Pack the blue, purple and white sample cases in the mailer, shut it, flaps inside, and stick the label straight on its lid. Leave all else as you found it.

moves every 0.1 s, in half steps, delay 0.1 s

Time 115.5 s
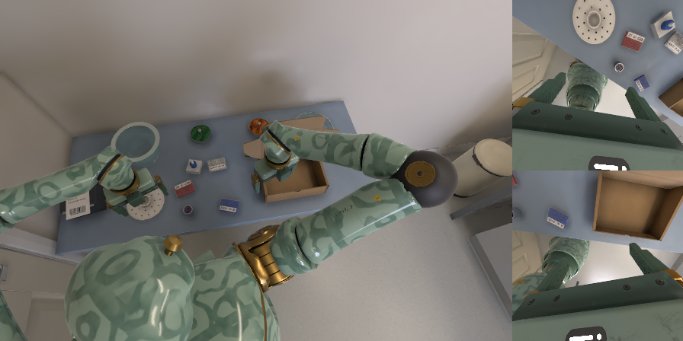C563 R508681336500600501586500551110e561596297 L416681318500600501586499552110e357621276

hold
L501500498
L505500498499500497500
L513502495499498493500e496502498
R501498498 L523506492496496488500e494504498
L531506487494494483500e496510500
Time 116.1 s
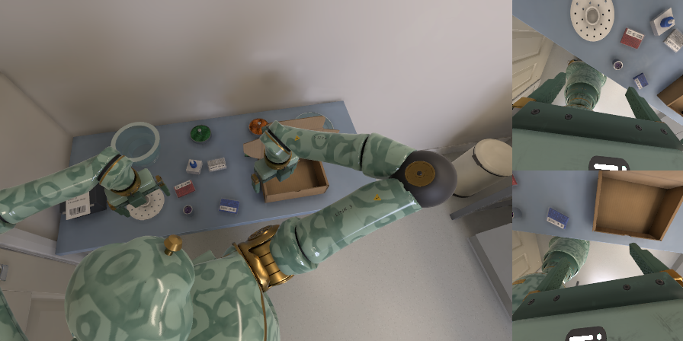C563 R508681336500600501586500551110e561596297 L418681318504600500585497552110e357621276

L541506484493490475500e494512500
L551504482491488470500e494512500
L560502479486484464500e492514499
L568496476484480461500e491522501
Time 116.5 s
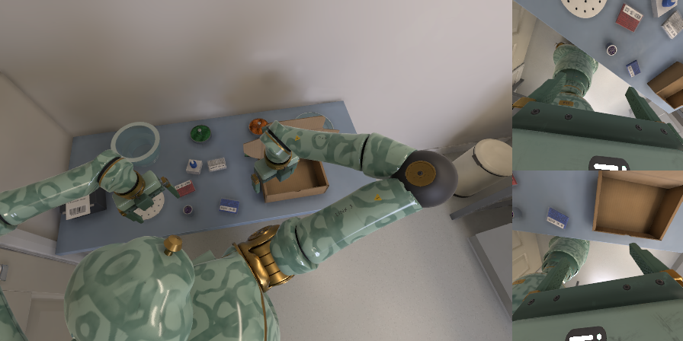C563 R508681336500600501586500551110e561596297 L429682314526596494578483561110e356624276

L574488476481476456500e491524501
L580478479477470452500e486522497
L584468480470464447500e486526497
L583456486464460444500e484530496
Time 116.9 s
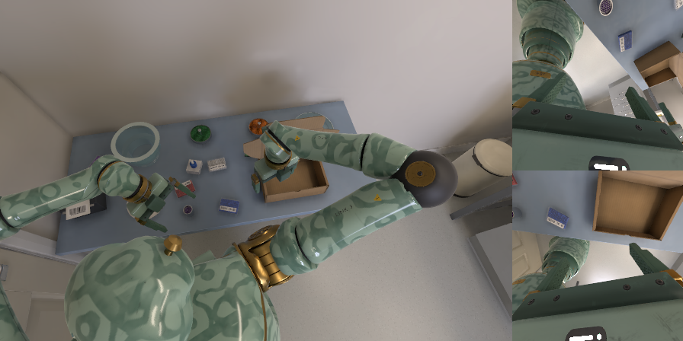C563 R508681336500600501586500551110e561596297 L445679310558581488555472579110e354629276

L580444496459454442500e486534497
L572434510452448442500e486536497
L563426526444442441500e488536497
L549422544436436439500e487536495
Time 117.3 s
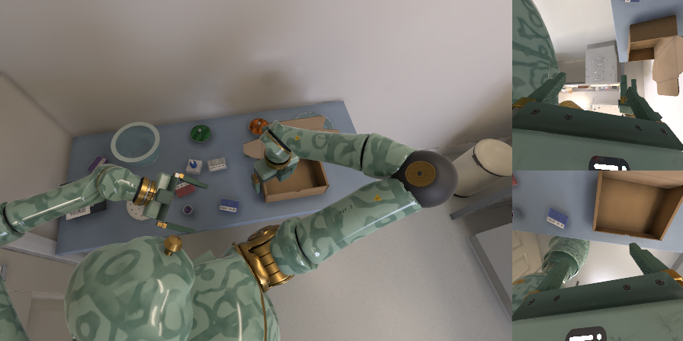C563 R508681336500600501586500551110e561596296 L460666312589546494513488598110e351635275

L531422562429432441500e486534492
L511426580421430440500e490534494
L494434595413428439500
L476446607404428439500
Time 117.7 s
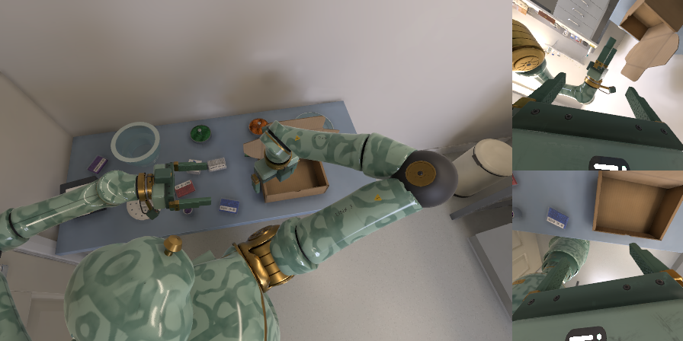C563 R508681336500600501586500551110e561596297 L463651328596510526472546584110e350641274

L460462609398428437500
L446482606396428436500
L437504595395430434500
L431522580395430434500
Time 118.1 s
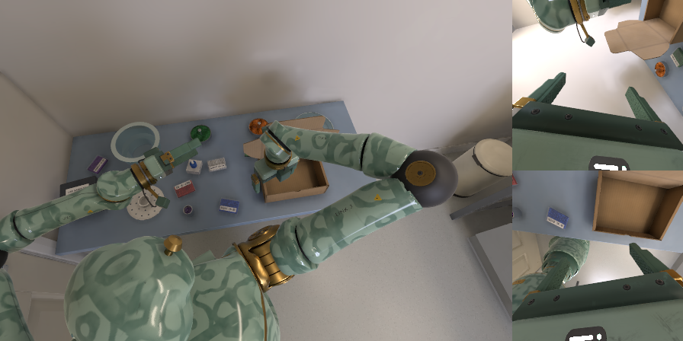C563 R508681336500600501586500551110e561596297 L453646349574505567482598512110e350645275

L429542562395432434500e510512508
L430556539400432438500e510506508
L435568517404432444500
L440574493408432450500
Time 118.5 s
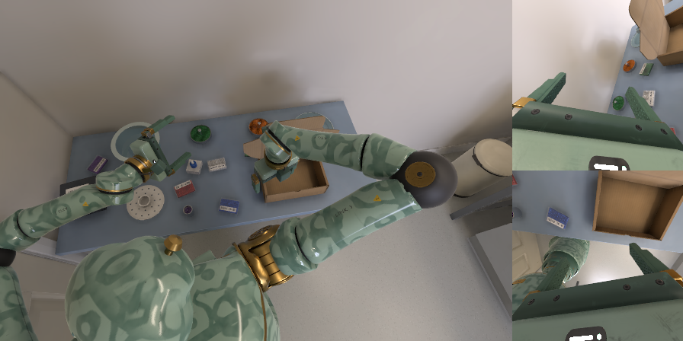C563 R508681336500600501586500551110e561596296 L438658358545534583536577448110e352647276

L447576472414434456500e510508506
L454570453420436463500e510510506
L459562440425440472500e510508506
L464554434430446480500e510506506
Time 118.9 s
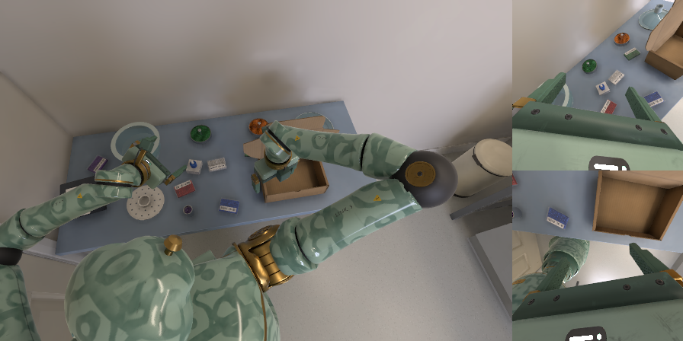C563 R508681336500600501586500551110e561596296 L429673350525569568578527444110e353649277

L468544431439450486500e510504506
L472532430445454493500e510504506
L476522432451460497500e510504506
L478514437457466500500e509502506
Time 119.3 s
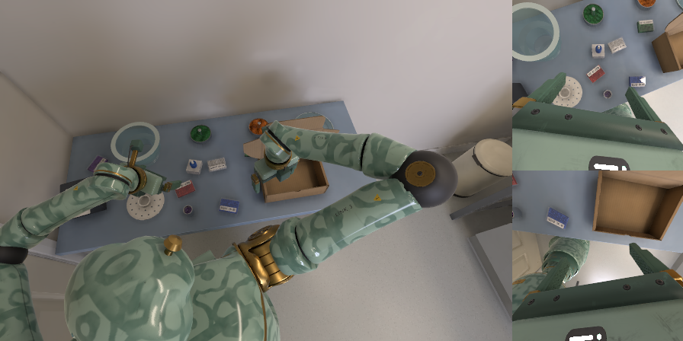C563 R508681336500600501586500551110e561596297 L422680336513590542594502467110e355651278

L478508442464472503500e507504505
L479504450470476505500e507504505
L482500458474480505500e506502502
L486496464479484504500e506500502
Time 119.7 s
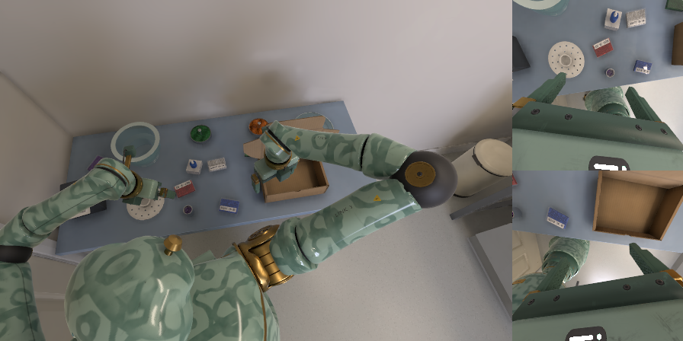C563 R508681336500600501586500551110e561596296 L419682326506597524599498483110e356652279

L490496472483488504500e506502502
L491496479488490504500e505502504
L493496484492492503500e503500503
L494496489495494502500e502500501
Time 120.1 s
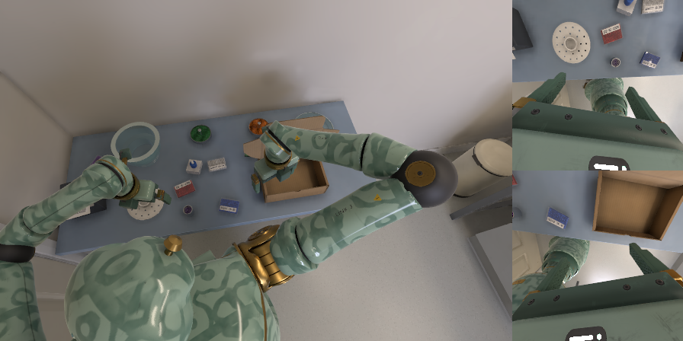C563 R508681336500600501586500551110e561596296 L416681320502599513600499493110e357652279

L497498492e502500501
Le502500501
hold
hold
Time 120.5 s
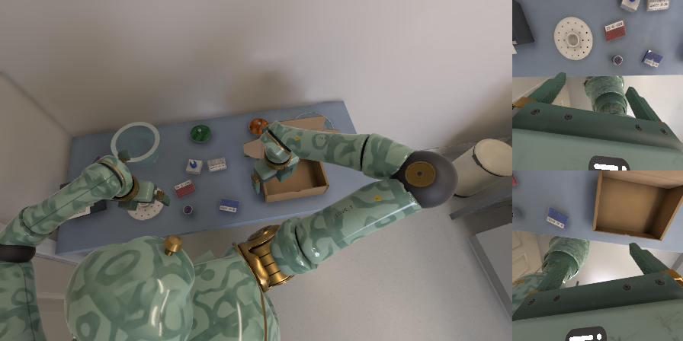C563 R508681336500600501586500551110e561596297 L416681319501599512600500494110e357652279

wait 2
B501500492
B502499477
B503498460
B504498446
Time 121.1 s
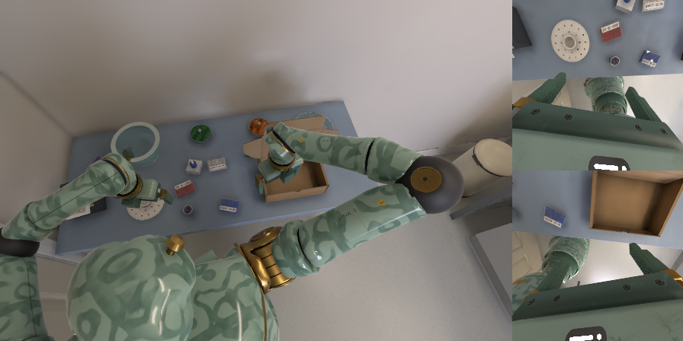C563 R514681333500600501589499546110e565596291 L421681323502599512599500488110e360652286

B505498436
B505497431
B505497432
B505498438
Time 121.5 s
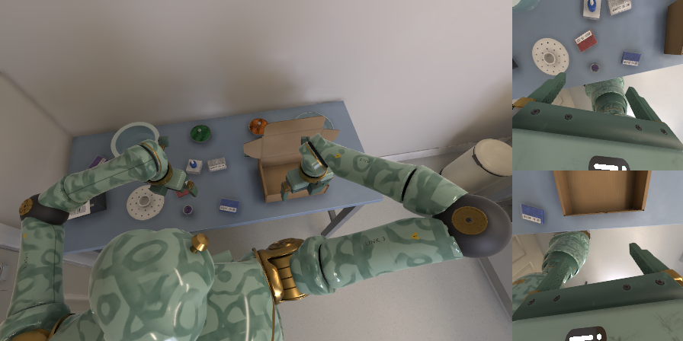C563 R534681324500600501596500528110e576596272 L441681331504599512595500469110e374652307

B504498448
L496498498500500500500 B503499462
L498498499 B502499480
hold
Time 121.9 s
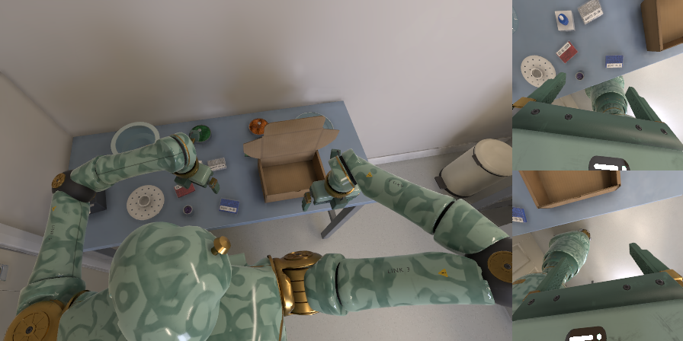C563 R545681316500600501599500517110e580596260 L453681334505599511591500458110e383652318

hold
hold
hold
hold
hold
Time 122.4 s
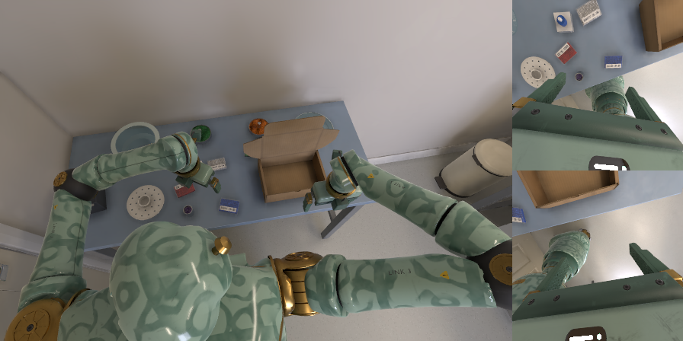C563 R545681316500600501599500517110e580596260 L453681334505599511591500458110e383652318

L461498523500500500497
L421498546500500500495
L401500557
L401500557500500500497
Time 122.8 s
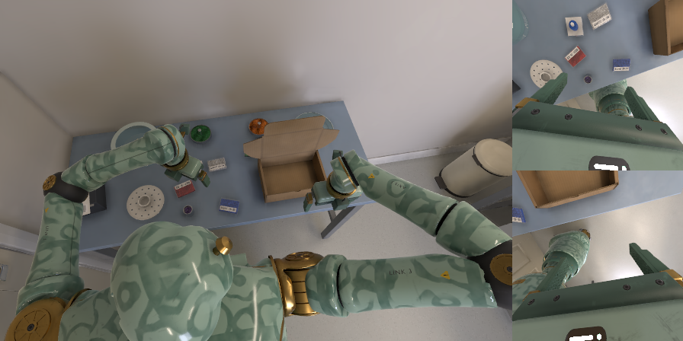C563 R545681316500600501599500517110e580596260 L440681342506599511591499458105e373654315

L404498556e439500475
L406498557499500502497
L403500558
L402502555502498501497
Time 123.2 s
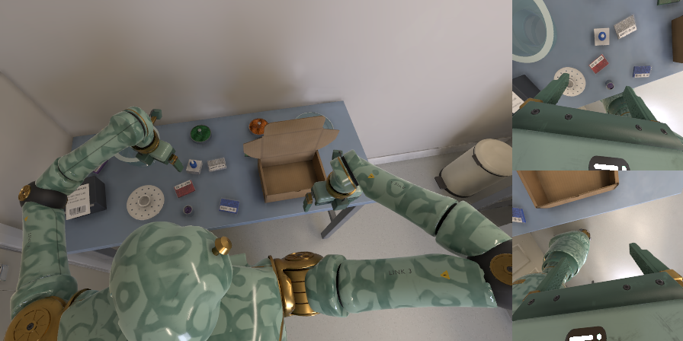C563 R545681316500600501599500517110e580596261 L420681354505599510591499458099e362654310

L402506551502498501500
L401512548502500501497
L400520544
L400528539502498501497
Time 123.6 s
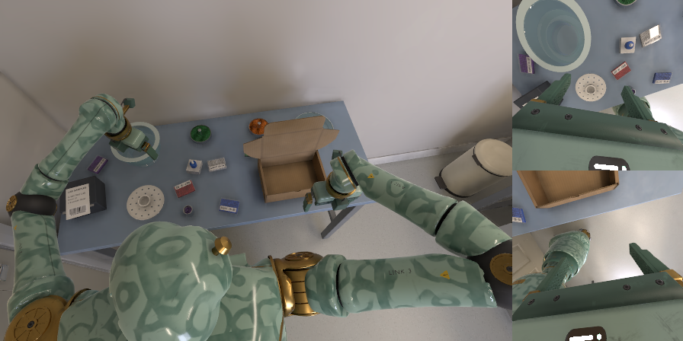C563 R545681316500600501599500517110e580596261 L399683364506599511591499458093e356658305

L398534534e484534481
L400538528499500502497e489536480
L403546521499500502500e490538481
L404552517501500503497
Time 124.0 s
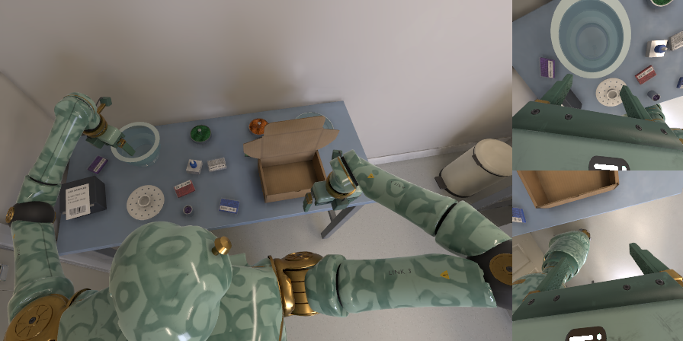C563 R545681316500600501599500517110e580596261 L380690370506599510591499458087e353663302

L404556513
L405558511502498501497
L407560510
L407560510502500501497
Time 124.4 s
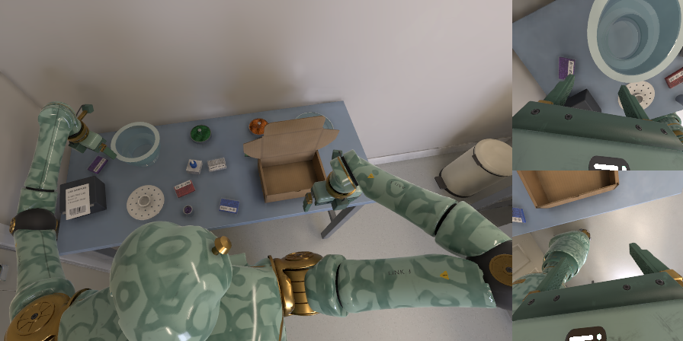C563 R545681316500600501599500517110e580596260 L357704373506599510591499459081e351671298

L407558510
L412554510
L444534505501498503500
L481512503
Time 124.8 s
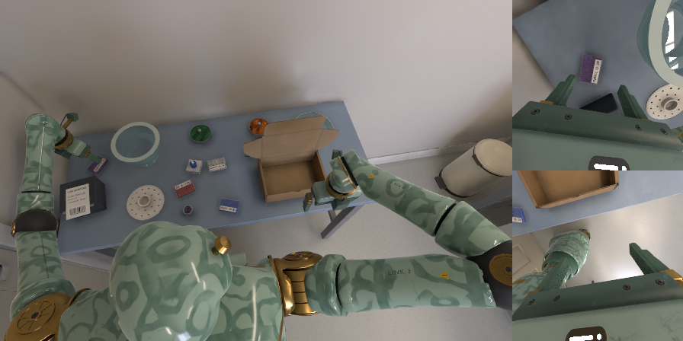C563 R545681316500600501599500517110e580596260 L341714374506599510591499459078e351671298

L501500503
hold
L501504503
L500536511500498500500
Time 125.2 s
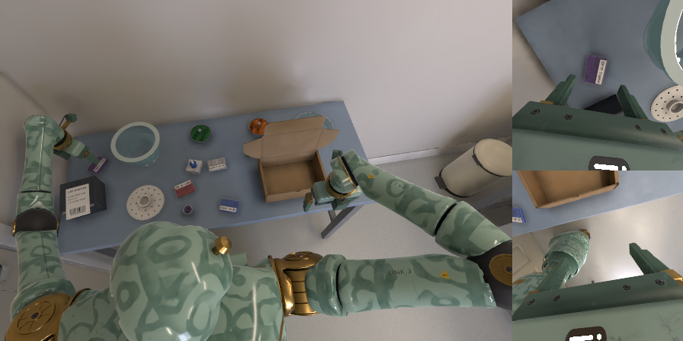C563 R545681316500600501599500517110e580596260 L340715374505599511591500459078e352671298

L501568520500498500497
L501580518500498500500
L500570511502498501500
L500546504
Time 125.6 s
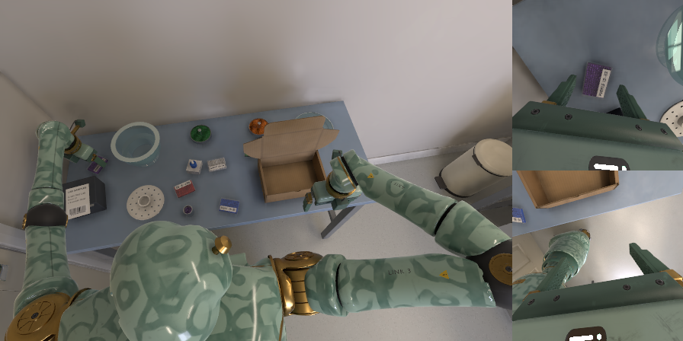C563 R545681316500600501599500517110e580596260 L340730378505599510592500461075e358672302

L499524502
L500510500
L500502500500500500497
hold
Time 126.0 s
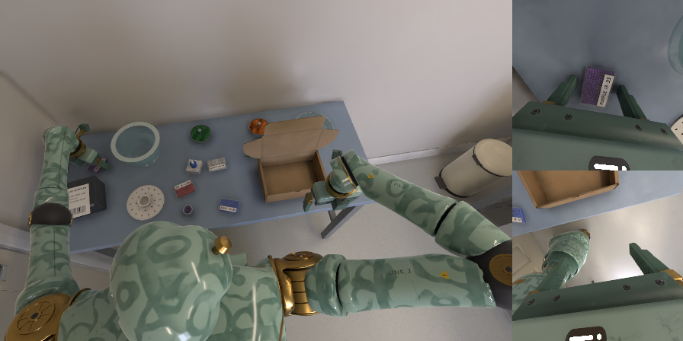C563 R545681316500600501599500517110e580596260 L340733378505599511592500461075e359672303

L500498500500500500489
hold
L500500500500500500485
hold
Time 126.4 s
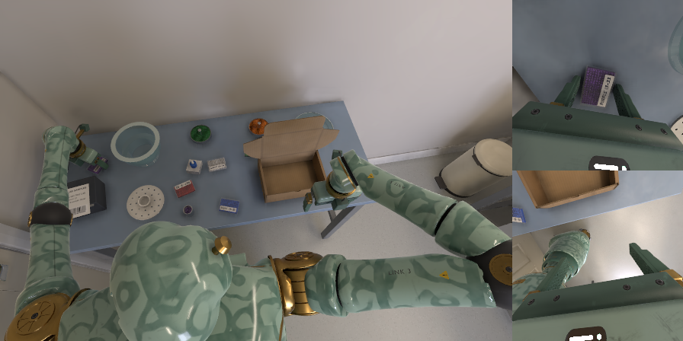C563 R545681316500600501599500517110e580596260 L340733378505599511592500461049e359672303

hold
hold
L500468500500498500494
L499434502
L495410511502494501500
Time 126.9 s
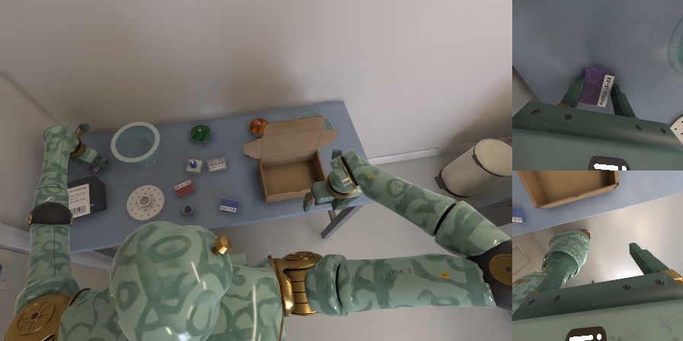C563 R545681316500600501599500517110e580596260 L340729378505599511592500462049e357671302

L494404521502490501500
L502402522500486500500
L517406518500482500500
L550430499500482500500
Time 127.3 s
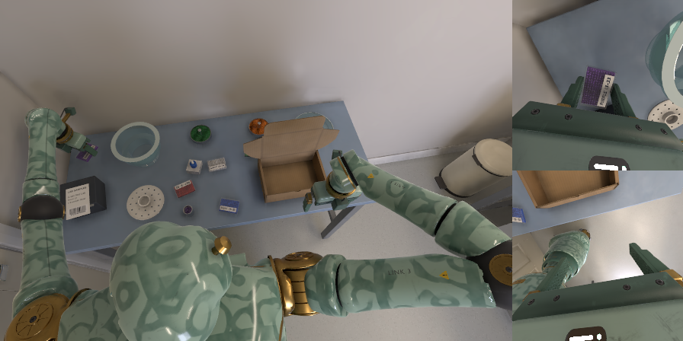C563 R545681316500600501599500517110e580596260 L339712381504599512595500468049e358663305

L579458480500482500500
L593484467501484498500
L599494463501486498500e489544474
L601500459499486497500
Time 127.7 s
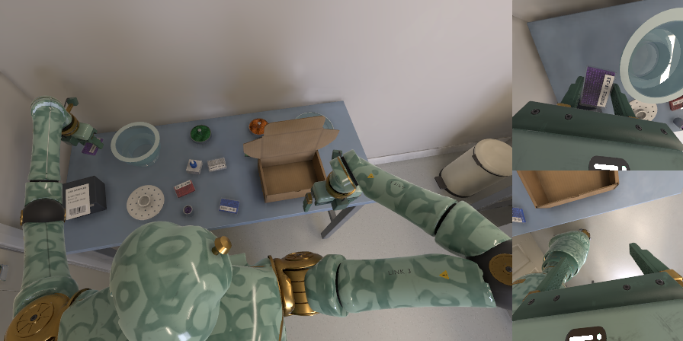C563 R545681316500600501599500517110e580596260 L356701378501599514598501482049e356671301

L603500460499486497500
L603500460499486497500
L602500462499486497500
L600500461499484497500
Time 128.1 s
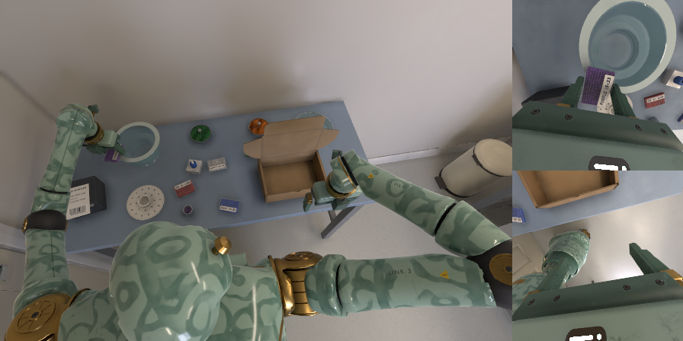C563 R545681316500600501599500517110e580596261 L377700371500599515600501492049e355674299

L603500460499484497500
L603498460499486497500e518496514
L602498462500486500500e525494519
L600498461500486500500e528490522
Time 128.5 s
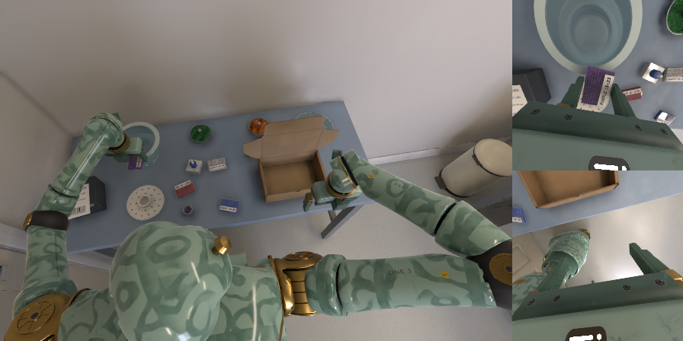C563 R545681316500600501599499517110e580596261 L395700364499599515600500502049e357673301

L600498461501486498500e531486525
L600498461499486497500e537482530
L592498464499486497500e540482529
L559498477
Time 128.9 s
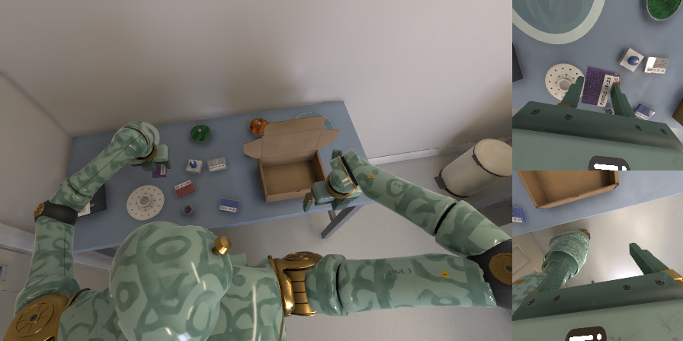C563 R545681316500600501599499517110e580596260 L418700355497599515599501514049e366670308

L523498490500496500500
hold
hold
hold
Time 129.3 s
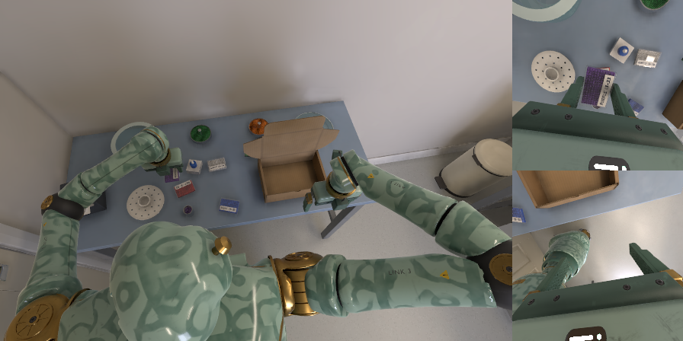C563 R545681316500600501599500517110e580596261 L424700353497599515599500517049e367669309

B499497500
B498492500
B496485500
L503498499 B495479500
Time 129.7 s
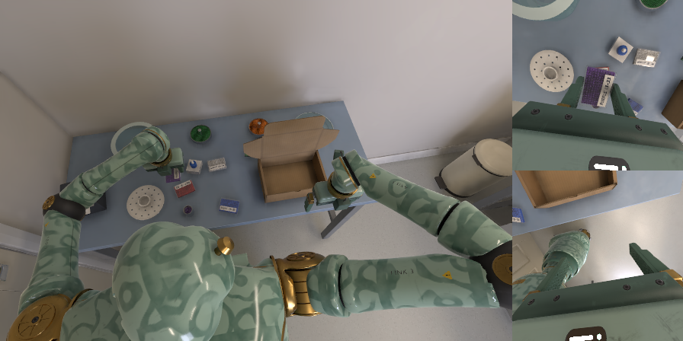C563 R548681316501600501599499517110e583596260 L427700353497599515599500517049e371669309

B494473501
B492468501
B491463501
B490459500
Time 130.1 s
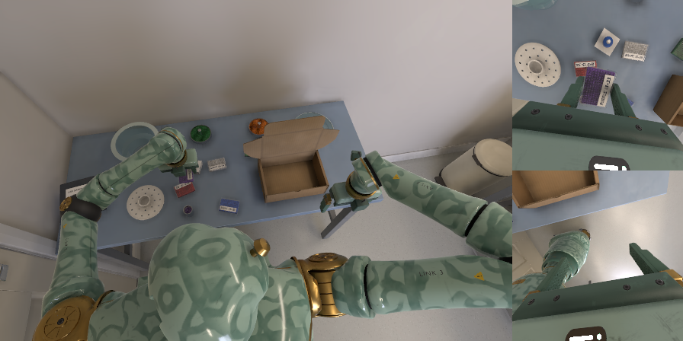C563 R561681315500600501599499517110e597596260 L440700352497599515599500517049e384669307

B489456500
B488453501
B488451501
B487449501
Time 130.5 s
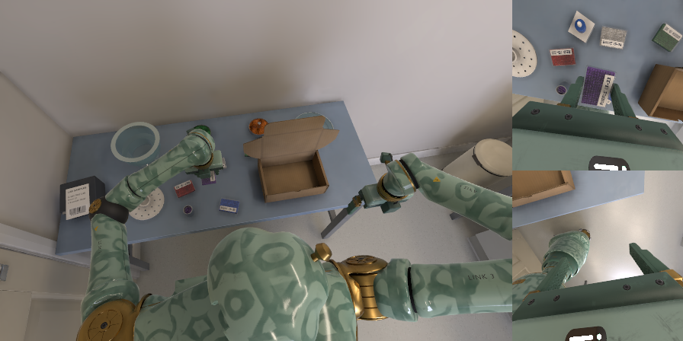C563 R578681314500600501599499517110e611596259 L457700351497599515598500517049e398669306

B487449500
B487449501
B488450501
B488451501
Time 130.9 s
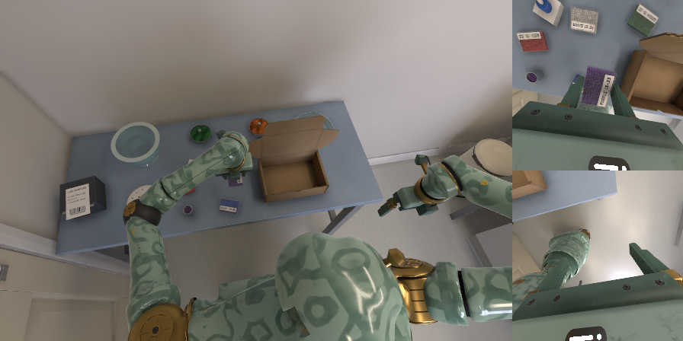C563 R603681312500600501598500517110e639596257 L482700349497599515598501518049e425669304

B489454500
B489458500
B490462501
B492466501
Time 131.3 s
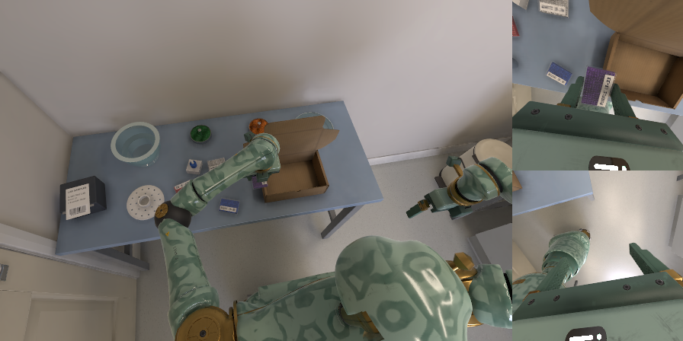C563 R621681311500600501598500518110e657596256 L500700347497599515598501518049e444669302

B493471500
B494476500
B495482500
B497488500
